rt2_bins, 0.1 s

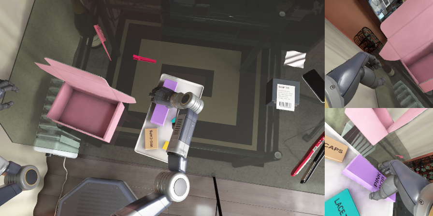R 618 -338 789, 21 -2 -98, 23 97 3, 82, tips 15 -1 125, 21 96 126, 4 96 125, -12 96 122, -28 99 105. L 520 210 1003, 33 -8 -94, -91 24 -34, 35, tips 15 -22 124, 21 -72 126, 4 -72 125, -12 -73 122, -27 -75 109. Base. Camera 282 -375 1919, 26 3 -96, 10 -99 -1

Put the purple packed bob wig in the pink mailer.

0 128 127 126 128 128 128 53 128 129 128 128 128 128 128 127 128 128 127 128 128 129 127 128 128 128 128 128 128 161 128 128 128 128 128 128 128 128 128 128 128 128 128 128 128 128 128 128
